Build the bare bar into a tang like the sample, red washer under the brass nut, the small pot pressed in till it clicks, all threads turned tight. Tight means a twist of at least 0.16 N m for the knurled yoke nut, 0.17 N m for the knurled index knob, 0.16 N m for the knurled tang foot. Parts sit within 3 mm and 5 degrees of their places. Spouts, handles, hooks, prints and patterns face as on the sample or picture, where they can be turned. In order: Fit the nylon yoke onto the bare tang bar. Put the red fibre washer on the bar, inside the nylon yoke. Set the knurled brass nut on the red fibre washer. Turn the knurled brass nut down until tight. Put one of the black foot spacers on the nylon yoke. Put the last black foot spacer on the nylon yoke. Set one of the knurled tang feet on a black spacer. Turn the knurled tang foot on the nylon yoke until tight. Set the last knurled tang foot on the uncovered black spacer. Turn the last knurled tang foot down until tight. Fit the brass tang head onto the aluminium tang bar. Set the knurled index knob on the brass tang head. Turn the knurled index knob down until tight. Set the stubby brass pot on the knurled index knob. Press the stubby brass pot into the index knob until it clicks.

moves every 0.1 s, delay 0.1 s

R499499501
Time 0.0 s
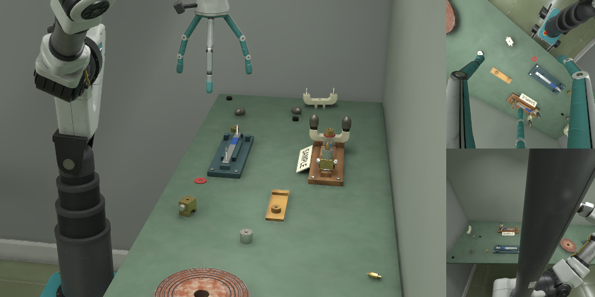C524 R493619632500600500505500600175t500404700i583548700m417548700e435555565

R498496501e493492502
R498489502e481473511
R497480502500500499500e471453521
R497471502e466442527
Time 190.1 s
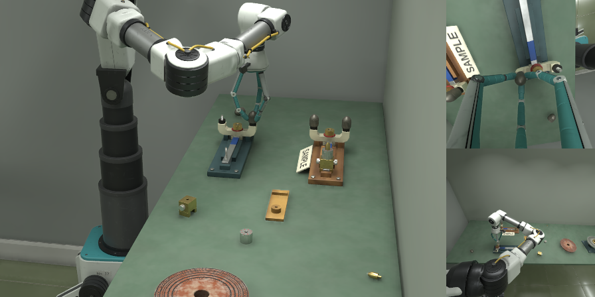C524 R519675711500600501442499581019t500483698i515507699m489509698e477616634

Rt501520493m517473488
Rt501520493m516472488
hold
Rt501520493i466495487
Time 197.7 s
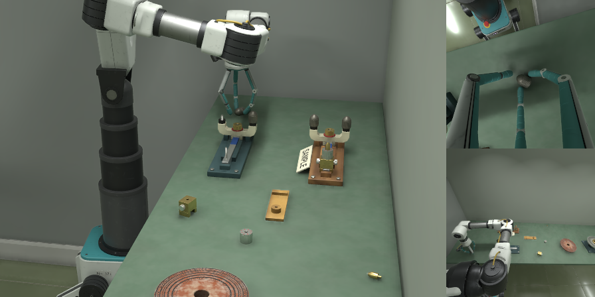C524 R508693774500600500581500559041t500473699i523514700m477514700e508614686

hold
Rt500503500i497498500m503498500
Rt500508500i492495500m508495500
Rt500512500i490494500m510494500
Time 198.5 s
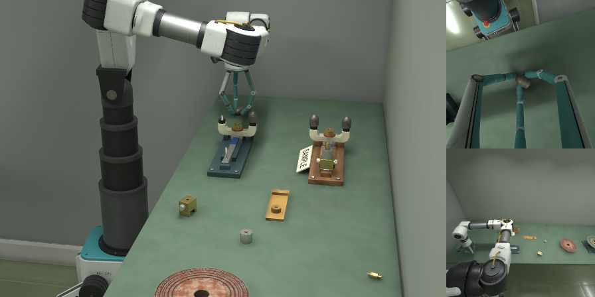C524 R508694774500600500581500559024t500482698i517508699m483508699e508614686

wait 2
R499494501501501500500
R499488498502503500500
R497478490507511500500
R495472478512522500500
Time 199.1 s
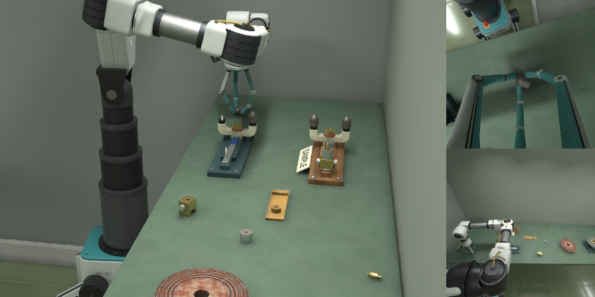C524 R508693774500600501582499558022t500484698i516508699m484508699e508614685

R492468463521537501500
R489468451528549503500
R487469443533556508500
R485471441535558513500
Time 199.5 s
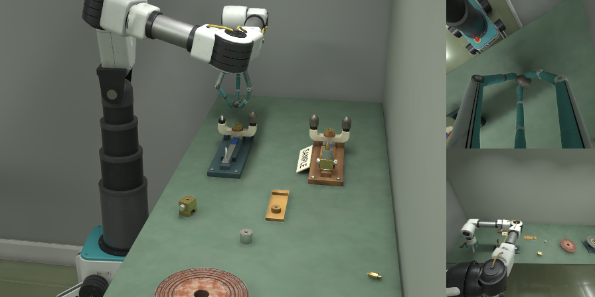C524 R507684766503598519596492527022t500484698i516508699m484508699e500614663

R485472441537556518500
R485473441538554523500
R485474442539551528500
R487476443539547532500
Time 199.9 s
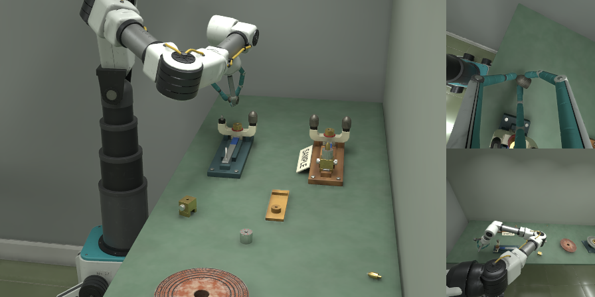C524 R502673747510582557590517460022t500484698i516508699m484508699e457616621

R490481448537540533500
R493487452535534532500i486495496m514496496
R495493455533530531500
R496500456532526532500
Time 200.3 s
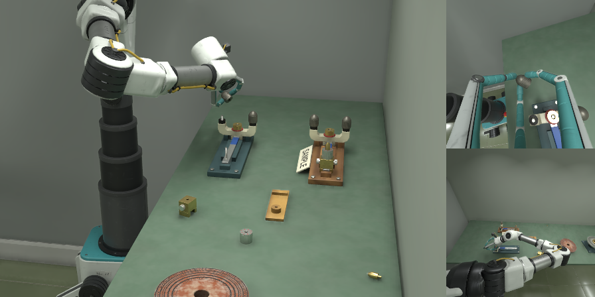C524 R498666734513561578557560444022t500484698i516508699m484508699e431608611

R495504456532523534500
R495509460531520533500
R496511465528517529500
R496512475521512522500
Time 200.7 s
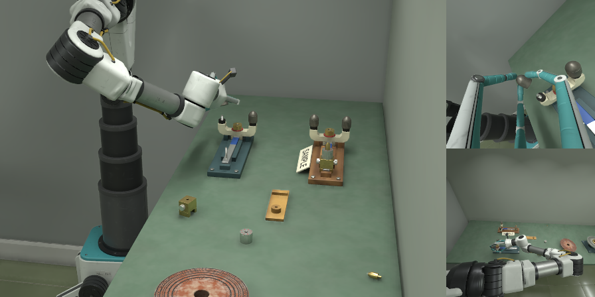C524 R496665721517537591515591460022t500484698i516508699m484509699e417599609

R498512485513507513500
R499508494
Rt500505499i485495495m513494496
hold
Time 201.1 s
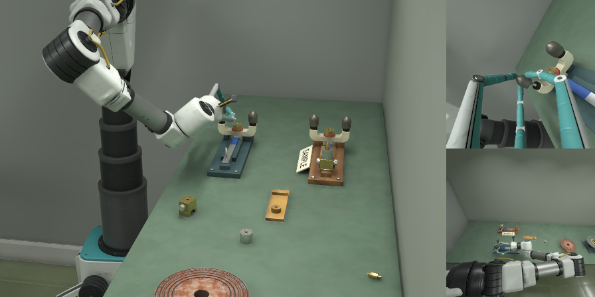C524 R496668714521523595493597477022t500484698i516508699m484509699e416599609

hold
hold
R499500502501500499500
R499501501506500497500
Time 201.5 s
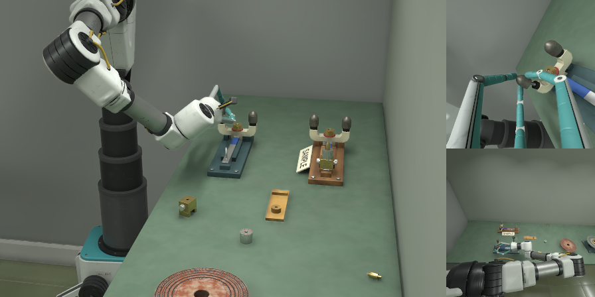C524 R496668714521523595493597478022t500484698i516509699m484508699e416599609

R499503501512500495500
R500505500516500493500i485495495m514495496
R500505501516500493500
R500506501512500495500
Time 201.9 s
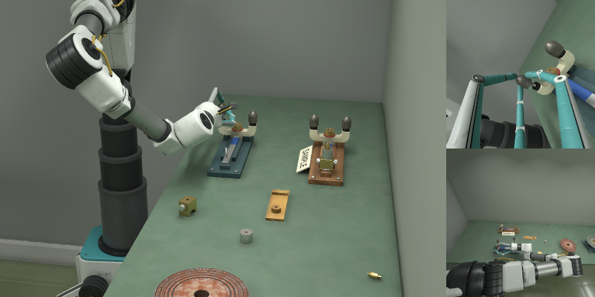C524 R496669714522513597497599488022t500484698i516509699m484508699e418603610

R499505501m515495495
R499505501
R499505501
R499506502t500504498
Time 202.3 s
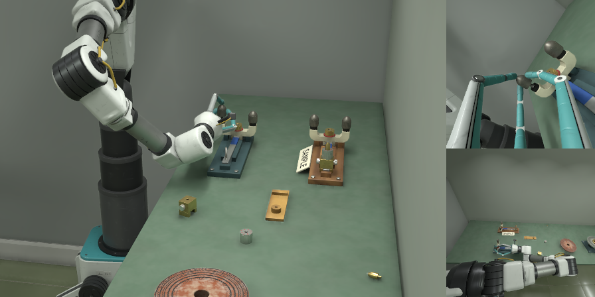C524 R496670714522501598501600498022t500484698i516509699m484509699e420610610

R499506502
Rm515496495
hold
hold
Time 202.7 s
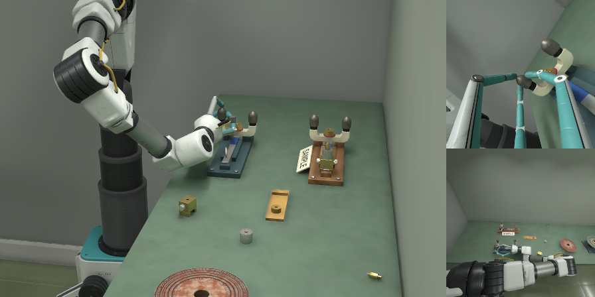C524 R496672714522501598501600499022t500484697i516509699m484508699e420611611

R499499501
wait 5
Rt500503499i491497497m509498497
Rt500501500i498499500m502500500
Rt500499500i501500500m499500500
Rt500498500i501501500m499501500
Rt500498500i501501500m499501500
Rt500497500i502502500m498502500
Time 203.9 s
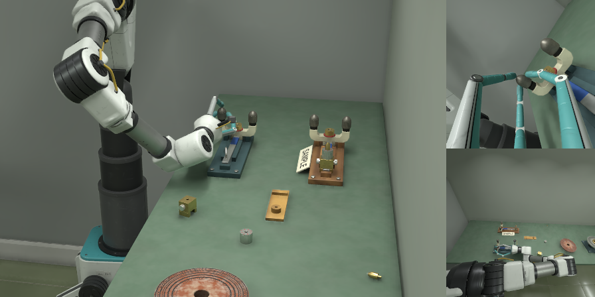C524 R496672714522501598501600498026t500482698i518509699m482509699e420611611

Rt500494501i505504500m495503500
Rt500494501i505504500m495503500
Rt500495501m497503500
Rt500497501
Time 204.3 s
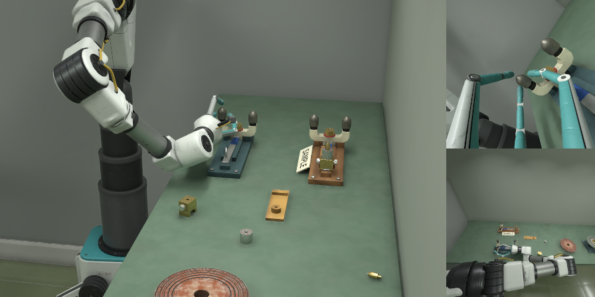C524 R496672714522501598501600498038t500476699i523513699m477512699e420611611

Rm499501501
hold
Rt500499500
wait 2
R500498501496498500500
R500497501492496501500
R501494500485493502500
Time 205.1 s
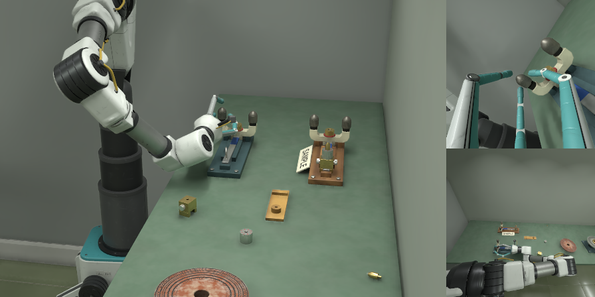C524 R496672714521503598501600497042t500472699i524513699m476514700e420611611

R501493500478490504500
R503491501472488504500
R503491502469486504500
R503491503467486502500
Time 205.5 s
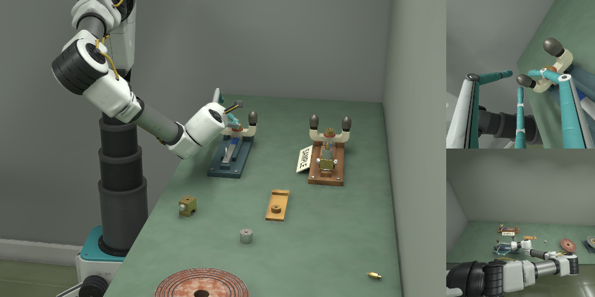C524 R496672715510526596499596474042t500472699i524513699m476514700e420606610

R503492503466486501500
R503493504466487500500
R503494505466488499500
R502494506466491499500
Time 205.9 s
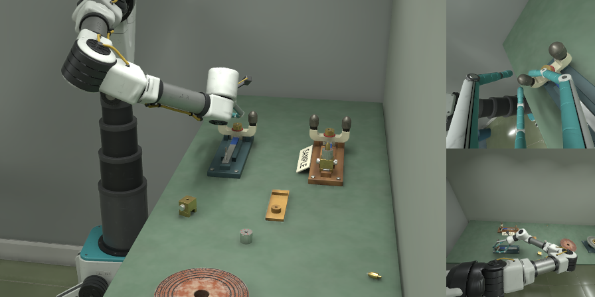C524 R496671715495558581506581442042t500472699i524513699m476514700e425605610

R501494506466493497500
R500494507466492494500
R500495507466488490500
R501495508467479486500e559504518
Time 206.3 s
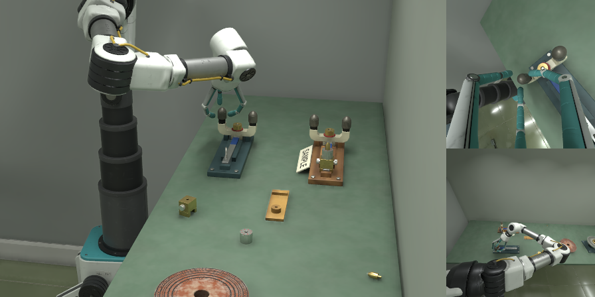C524 R496671715492586550518551416042t500472699i524513699m476514700e442608614

R501496508468469484500
R500496509470459484500
R499497509471453486500t500502500i498499500m502499500
R499498507477447488500t500504499i495498499m506497498
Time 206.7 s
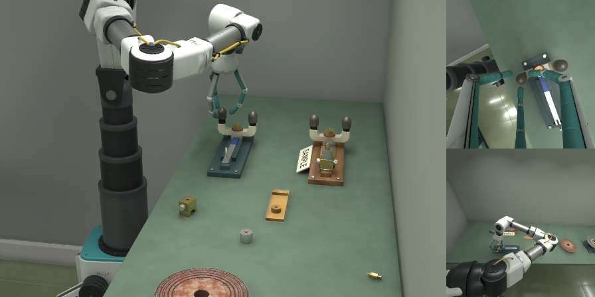C524 R496671715496598521552520417042t500472699i524513699m476514700e458609620

R498499506483443491500t500502500i498499500m502499500
R498500503490438494500t500503499i497498499m504498499
R498501502495435497500t500500501i501501501m498501501e509494506
R498501501498433499500
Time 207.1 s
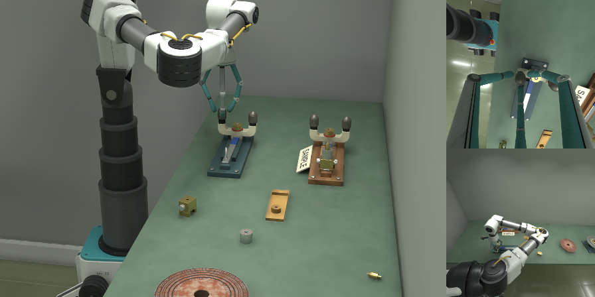C524 R497672715500600501593500462033t500476699i520512699m480511699e473610629

R499501501499433500500
R499501501500434500500
R499502501500438500500
R499501501500449500500
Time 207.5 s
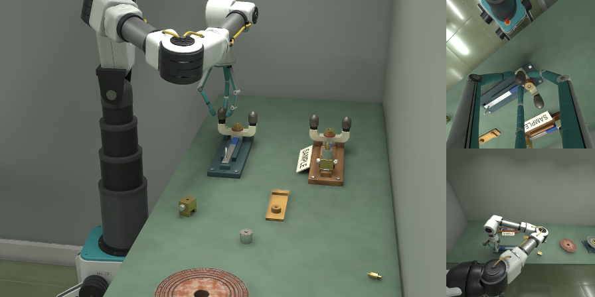C524 R496672715500600500594500534037t500475700i521513700m478512700e474608630

R499500501500463500500
R499500501500478500500
hold
hold
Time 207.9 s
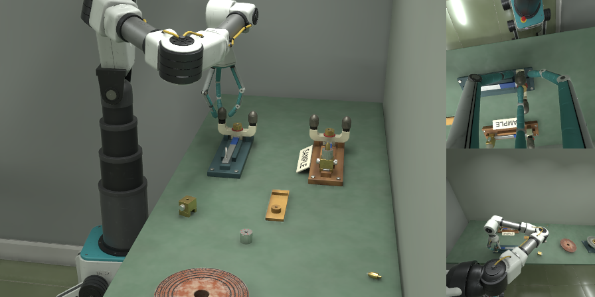C524 R496673715500600501573499568037t500475700i521513700m478512700e474608630

hold
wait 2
Rt500504500i497498500m503499500
Rt500506500i495497500m505497500
Rt500506500i495497500
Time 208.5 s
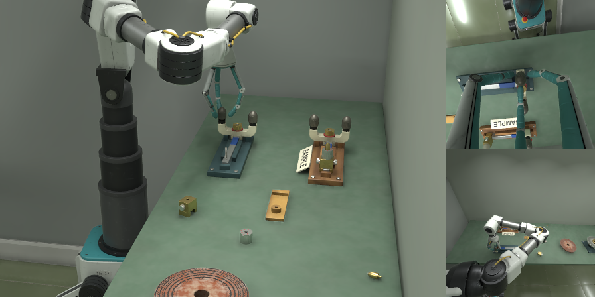C524 R496673715500600501572499570033t500478700i520512700m480512700e474608630

Rt500505500i495497500m505497500
Rt500503499i496498499m503498499
Rt500508497i491494496m509495496
R499499502500503500500t500511496i488492495m513493495
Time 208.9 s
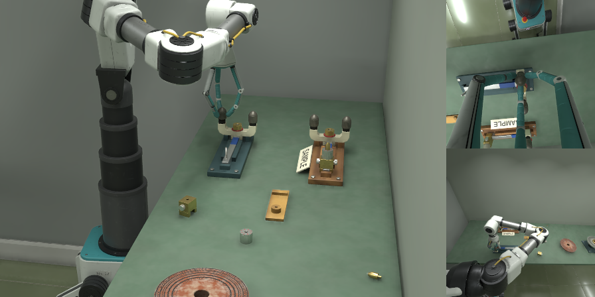C524 R496673715500600501572499570022t500483700i515509700m484509699e474608630

R499499502500522500500t500512496i486492495m514492495
R499498502500544500500t500513496i484491494m517490494
R499498502500561500500t500514495i483491493m517489493e497501498
R499498502500569500500i482491493m518489493
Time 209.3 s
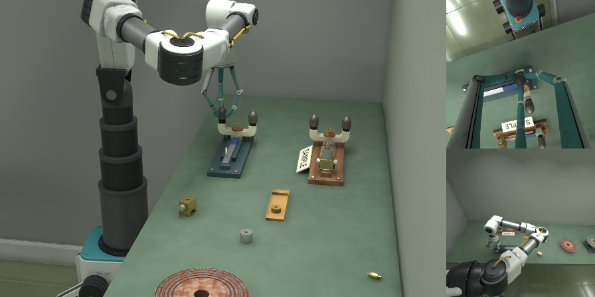C524 R496673715500600500588500548019t500484699i514507699m486509699e474608630

R499499501499571500500m518488492
R499499501500573500500m519487492
R499499501500573500500t500514495i481490492
R499498501500573500500
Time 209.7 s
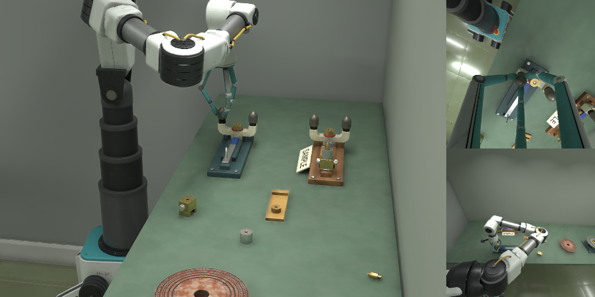C524 R496673715500600500596500472019t500485698i514508699m486509699e474609630

R499499501500573500500e497502499
R499499501500573500500
R499499501500573500500i480491492
R499498501500573500500
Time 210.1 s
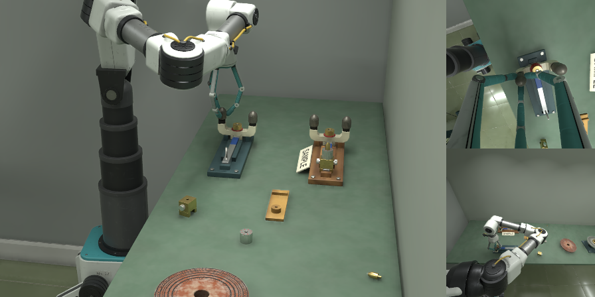C524 R496673715500600500547500412019t500485698i514508699m486509699e474611630

R499498501500573500500
R499498501500573500500
R498499501500573500500
R498499502500573500500
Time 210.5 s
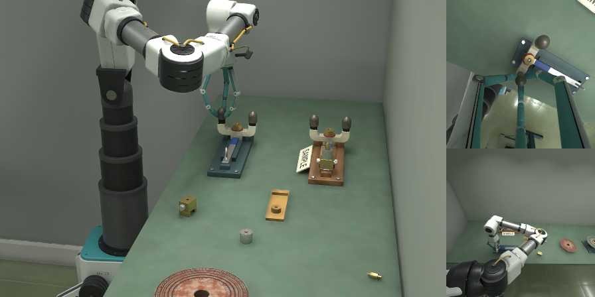C524 R496673715500600500469500405019t500485698i514508699m486509699e474613631

R499498502500573500500t500514496i480492492m518486492e496504498
R499498502500573500500
R499498502500573500500
R499498502500573500500
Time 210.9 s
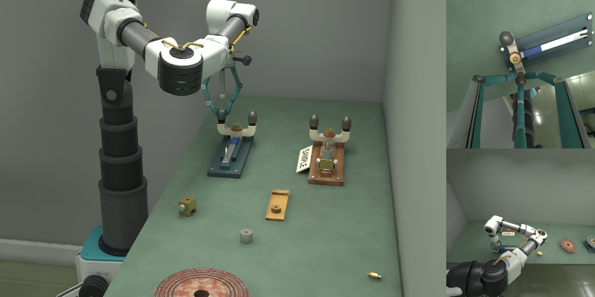C524 R496673715500600500410500456019t500485699i513508699m486509699e473615631

R499498502500573500500
R499498502500573500500e496503498
R499498502500573500500
R499499503500573500500
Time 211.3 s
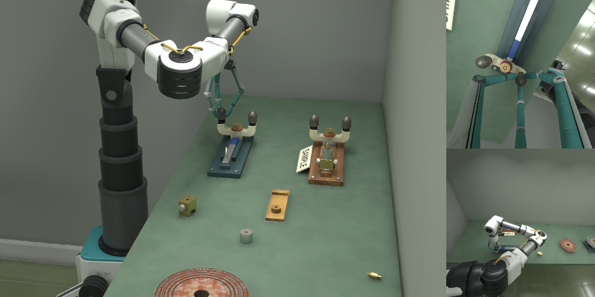C524 R496673715500600500406500534019t500485699i513508699m486508699e473617631

R499499503500573500500
R499499503500573500500t500511497i485494495m514490495
R500499503500573500500t500504499i495498499m505497499
R500499502500566500500t500500499i500501500m499500500
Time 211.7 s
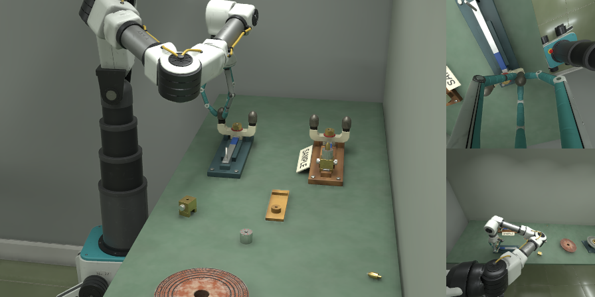C524 R496673715500600500459500591019t500484699i514508699m485508699e473618632

R500499502500528500500t500499500i501501500m499501500
R500499502500484500500t500499500i501502500m498501500e496495495
R499499502500449500500t500499500i501502500m498501500
R499499501500432500500t500498500i501502500m498501500
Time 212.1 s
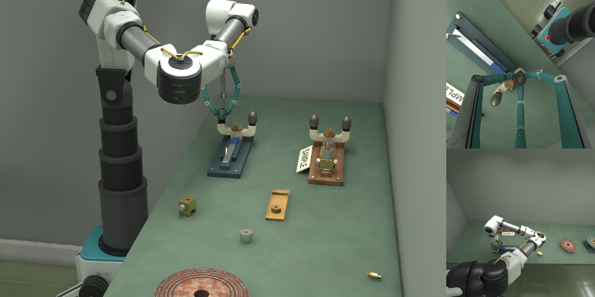C524 R496673715500600500483499599024t500481699i516509699m484509699e473620632

R499499501500426500500
R499499501500425500500t500498500i501501500
R499499501500424500500i502501500m499501500
R500499501500424499500t500499500
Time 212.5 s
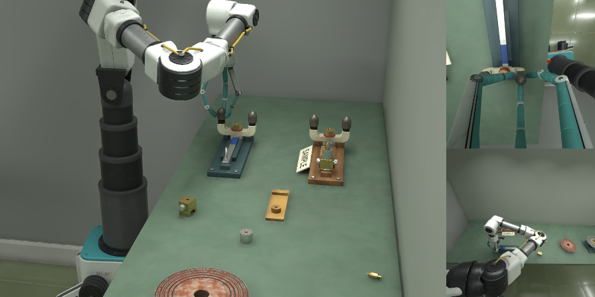C524 R496673715499600500418499557028t500479699i517510699m482510699e473618632

R499499501500424499500t500499500m499501500e497491495
R499499501500424500500
R499499501500424500500m499500500
R499499501500424500500
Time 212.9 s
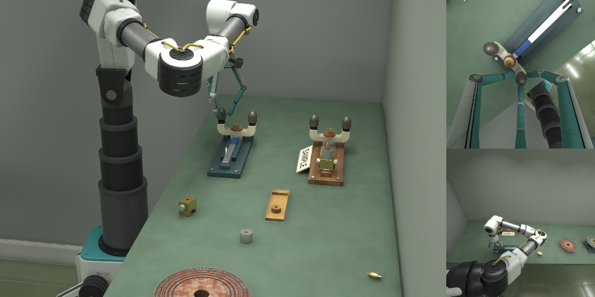C524 R496673715500600500403500477031t500478699i519511699m481511699e473615631

R499499501500424500500
R499498501500424500500
R499499502500424500500e498491495
R499499502500424500500
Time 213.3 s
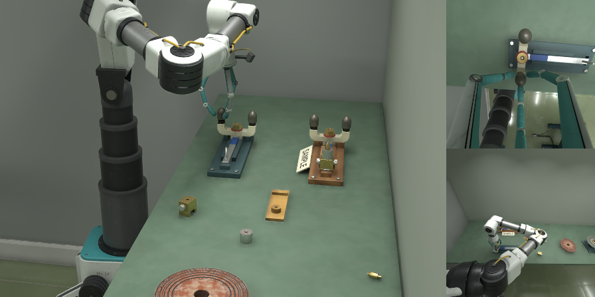C524 R496673715499600500452499412031t500478699i519511699m481511699e474614631

R499499502500424500500
R499499501500424500500
R499499501500424500500
R499499501500424500500
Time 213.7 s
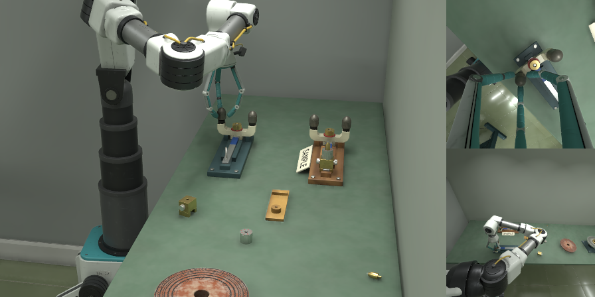C524 R496673715500600499532500405031t500478699i519511699m481511699e475611631

R499499501500424500500
R499499501500424500500
R499499501500424500500e496492495
R499499501500424500500
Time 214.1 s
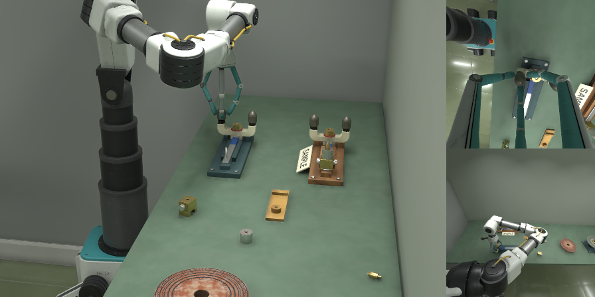C524 R496673715500600499592500461031t500478699i519511699m481511699e474610631

R499499501500424500500
R499499501500424500500t500502500i498499500m502499500
R499499501500424500500t500504500i496498500m504498500
R499499501500428500500t500504500
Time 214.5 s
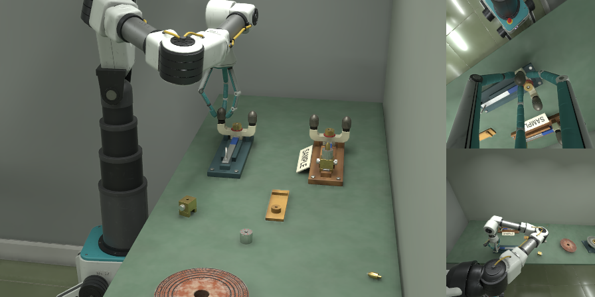C524 R496673715500600500591500542029t500479699i518511699m482511699e474608630

R499499501500448500500t500504500i497498500m504498500
R499499501500470500500t500504499i496497499m504497499
Rt500509497i489493496m511493496
Rt500513495i484490493m517491493
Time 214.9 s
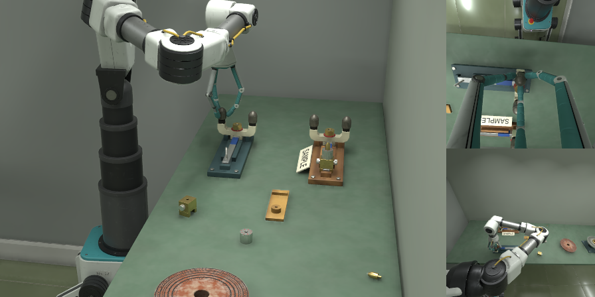C524 R496673715500600501556499583022t500482699i515509699m485509699e474607630

hold
Rt500512496i484491494
R500498502500512500500t500512496i484491494m517490493
R500498502500535500500t500513496
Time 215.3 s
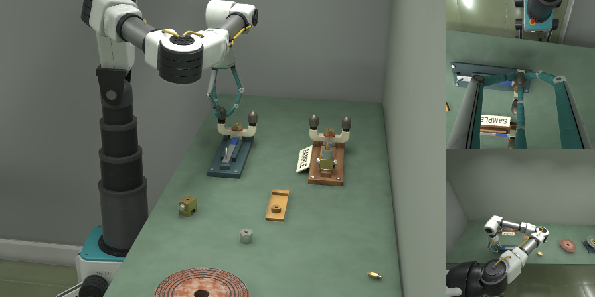C524 R496674715500600501554499584019t500484698i513508698m486509699e474607630

R499498502500556500500i483491493m517489493e497500498
R499499501500569500500i482492493
R499499501500573500500i481492493m517488493
R499499501500575500500
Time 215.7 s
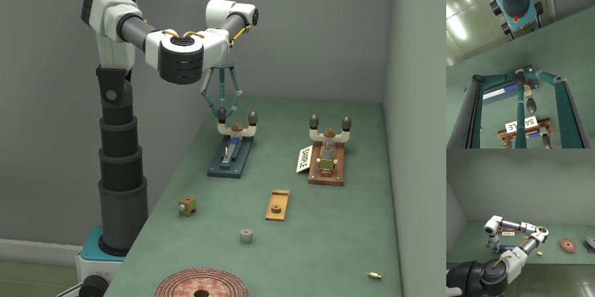C524 R496673715500600500591500541019t500484698i514507698m486509699e474608630

R499499501500576500500
R499498501500576500500
R499498501500576500500
R499498501500576500500e497503499
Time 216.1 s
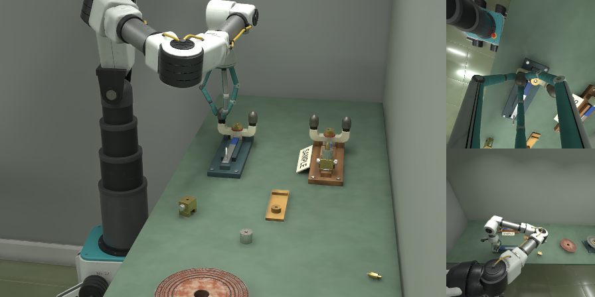C524 R496674715500600500587500451019t500484698i514508698m486509699e474610630

R499498501500576500500
R499499502500576500500
R499499502500576500500i481493493
R499499502500576500500
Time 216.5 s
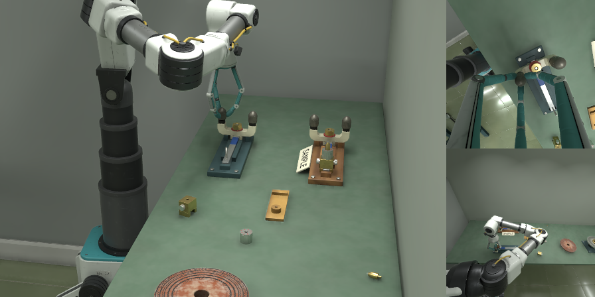C524 R496674715500600500532500405019t500484698i513508698m486509699e474611630

R499498502500576500500e497502499
R499498501500576500500m518487492
R499498502500576500500
R499498502500576500500
